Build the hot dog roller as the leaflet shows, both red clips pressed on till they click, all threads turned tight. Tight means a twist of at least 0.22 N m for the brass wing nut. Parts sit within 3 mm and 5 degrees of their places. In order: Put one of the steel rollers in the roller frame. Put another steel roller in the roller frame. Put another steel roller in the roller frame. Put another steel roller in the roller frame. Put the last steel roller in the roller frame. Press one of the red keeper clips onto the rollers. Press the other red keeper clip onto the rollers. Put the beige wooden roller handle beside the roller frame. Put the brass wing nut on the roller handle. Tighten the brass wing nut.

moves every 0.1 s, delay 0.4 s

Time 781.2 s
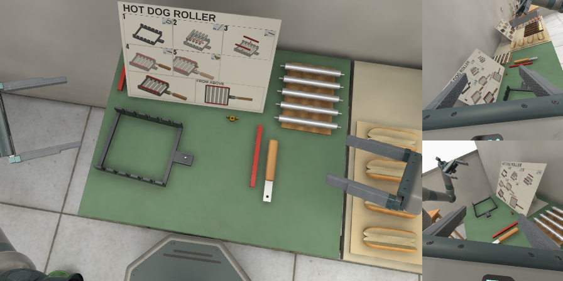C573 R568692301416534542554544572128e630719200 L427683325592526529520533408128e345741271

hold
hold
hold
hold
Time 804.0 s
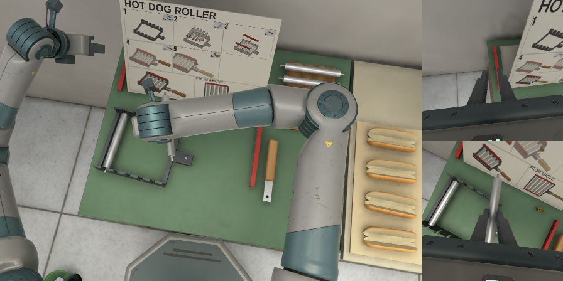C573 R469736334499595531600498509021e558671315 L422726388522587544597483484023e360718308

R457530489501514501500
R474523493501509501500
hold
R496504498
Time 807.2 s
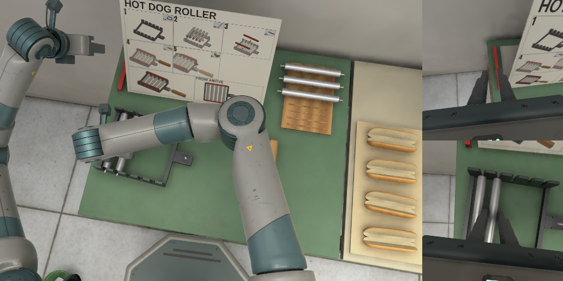C573 R439760329508595530596500474026e518687316 L422726388522587544597483484023e361718308

R510461502500495500500
R520452505500491500500
R535450510500485499500
R547453513500481499500
R558461516500478499500
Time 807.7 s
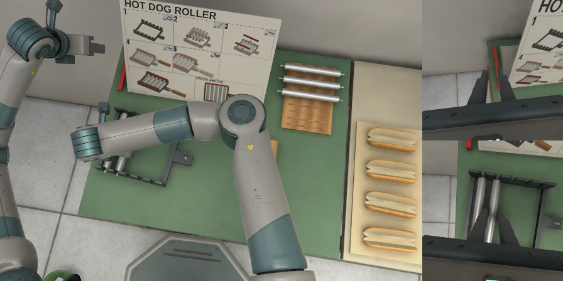C573 R439757329508595530597500474026e518686316 L422726388522587544597483484023e361718308

R563467517500477499500
R567474518500477499500
R568478518500477499507
R569483518500476499500
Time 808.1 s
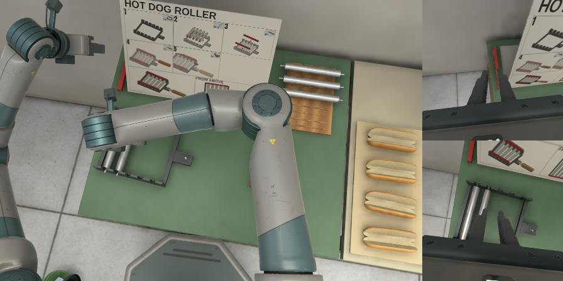C573 R450742332504595531599499489026e529676318 L422726388522587544597483484023e361718308

R570485518500476499500
R570488518500476499500
R571490518500477499500e578496468
R571492519500477500500
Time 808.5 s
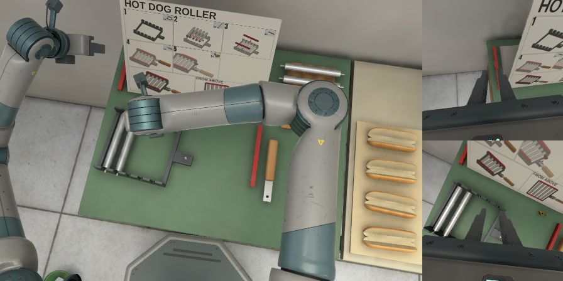C573 R470734338497595531599498514033e553670316 L422726388522587544597483484023e360718308

R571494518500477500500
R571495519500476500500
R571497518501476499500
R572499518501476499500
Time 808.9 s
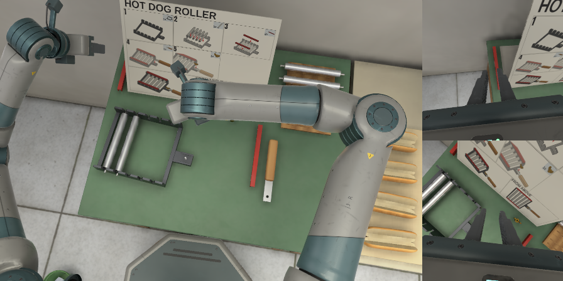C573 R491731344490595530592498539033e578669308 L422726388522587544597483484023e360718308

R572500518501476499500
R572502518501476500500e539507464
R571504518501476500500e533505467
R571506518501477500500e527506472
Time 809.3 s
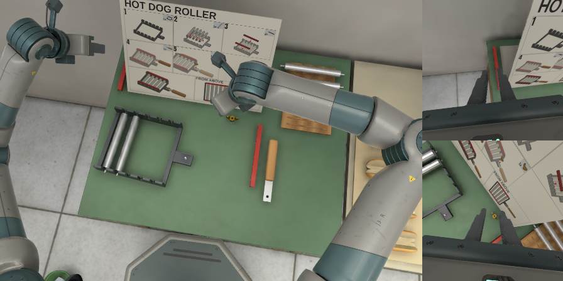C573 R513730350483595526579497561033e599670296 L422726388522587544597483484023e360718308

R570509518501477500500
R570512517501477499500
R570515517501476499500
R568519516502476499500
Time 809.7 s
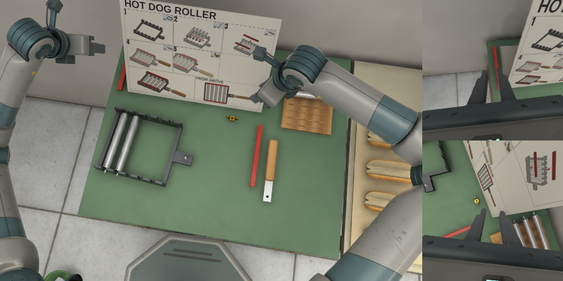C573 R535730355477595522561497579033e612672284 L422726388522587544597483484023e360718308

R565525515501477500500
R555530513501480500500
R543532510501485500500
R526525506501491499500
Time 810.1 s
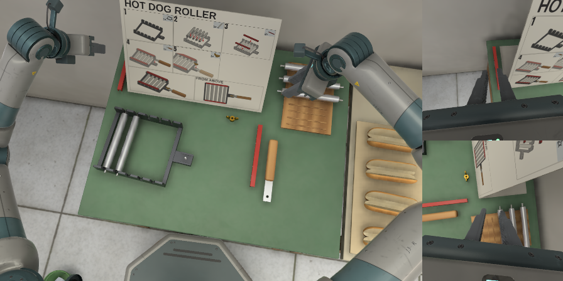C573 R557734361472595516540496592033e618675277 L422726388522587544597483484023e360718308

R513515502
hold
hold
hold
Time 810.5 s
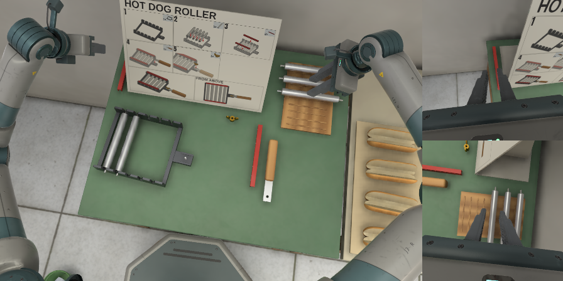C573 R574744365469594510520496598033e619679275 L422726388522587544597483484023e360718308

hold
hold
hold
R498499499
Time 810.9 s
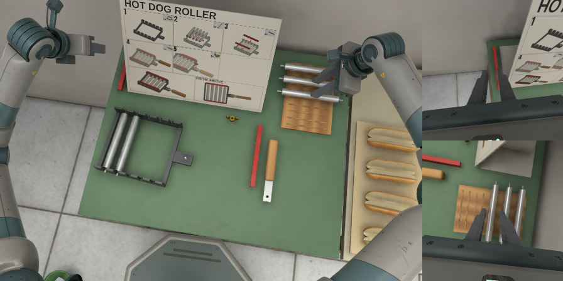C573 R576746365470595510518495598033e619681275 L422726388522587544597483484023e360718308

hold
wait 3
R500511500
R500523500
R500533500
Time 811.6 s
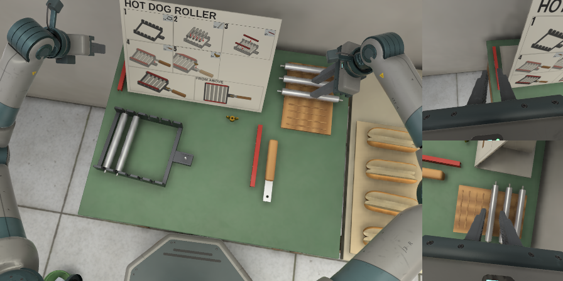C573 R576746365470595510518495598033e619681276 L422726388522587544597483484023e360718308

R499534501
R499529500
R499521500
R500513499
hold
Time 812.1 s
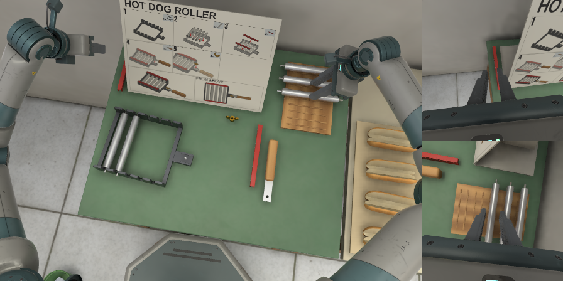C573 R576752365470595510518495598033e618684276 L422726388522587544597483484023e360718308

R500502500
hold
R500499499500499500478
R500499499
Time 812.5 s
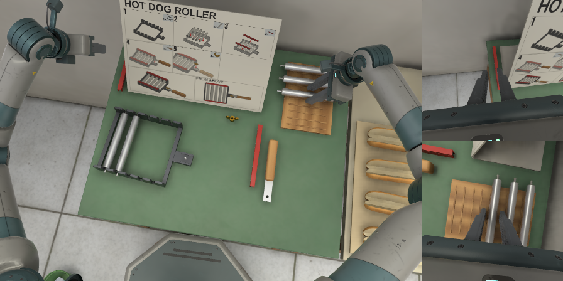C573 R576760366470595510518495598033e617688276 L422726388522587544597483484023e360718308

hold
hold
hold
hold
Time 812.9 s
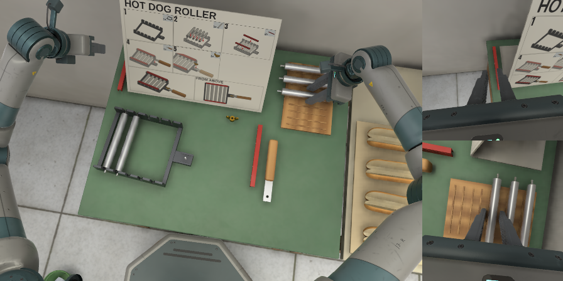C573 R576761366470595510518495598033e617688276 L422726388522587544597483484023e360718308

R500491499
R500483496500501500500
R499473485500508500500
R497468470500516500500e522483474
R494467458499523500500e529480462
R489469451499526501500
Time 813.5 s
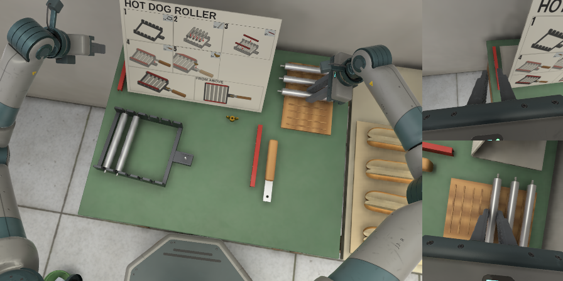C573 R576760366470595510517495598021e617688277 L422726388522587544597483484023e360718308

R483473449499527501500
R476477450499527502500
R468479453498527501500
R460482456498527501500
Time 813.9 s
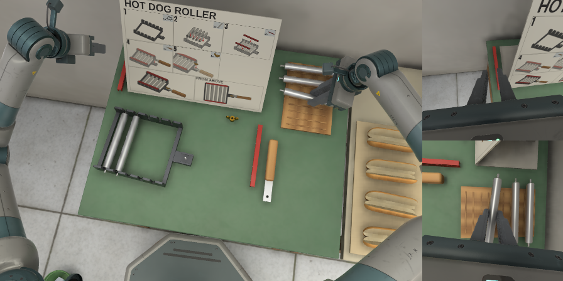C573 R575751358472595515533495594021e623683269 L422726388522587544597483484023e360718308

R449484460499527501500
R441487464499527501500
R433490469499526502500e481498533
R429492475499525501500e472497547
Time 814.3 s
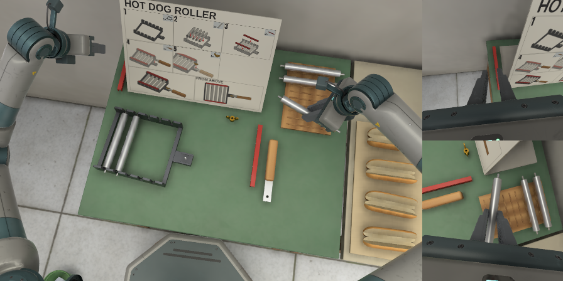C573 R568744343477595522559496581021e630679258 L422726388522587544597483484023e360718308

R426494480499524501500e462498558
R424496483499523501500e452499565
R423498486499522501500
R422499489500520501500
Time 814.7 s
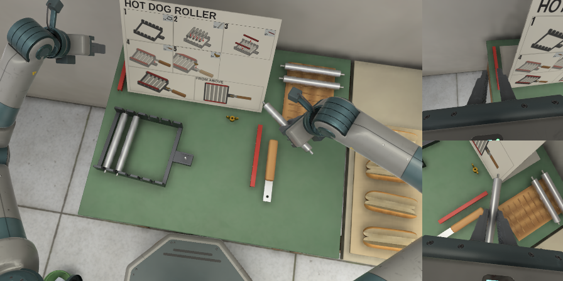C573 R550740333483595526579497561021e629678261 L422726388522587544597483484023e360718308

R422501491500519501500
R422502493500518501500
R422503494500518501500e416506557
R422504495500518501500e411504551
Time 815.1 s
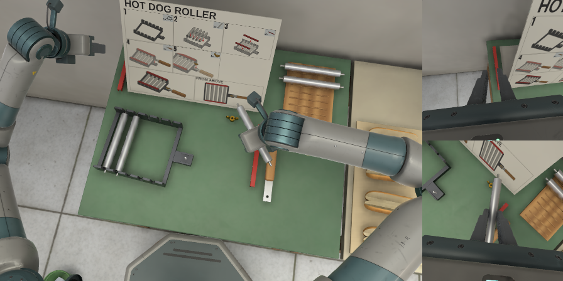C573 R526739328490595529592498540021e616677279 L422726388522587544597483484023e360718308

R422505496500518501500
R422506497501518501500
R423508498501517501500
R423509498501517501500
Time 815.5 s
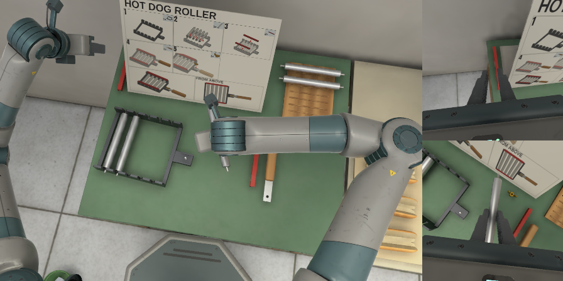C573 R502740327495595530598499521021e593679300 L422726388522587544597483484023e360718308

R424511498501518501500
R425513497501519501500e413502510
R431514496501519501500e420495505
R441513497501517501500e431493501
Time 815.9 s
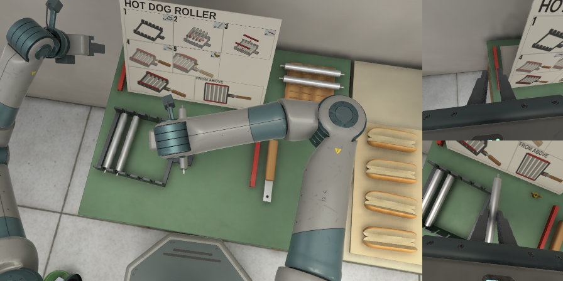C573 R478743327501595531600499502021e565681313 L422726388522587544597483484023e360718308

R461509497501512501500
R479505498
hold
hold
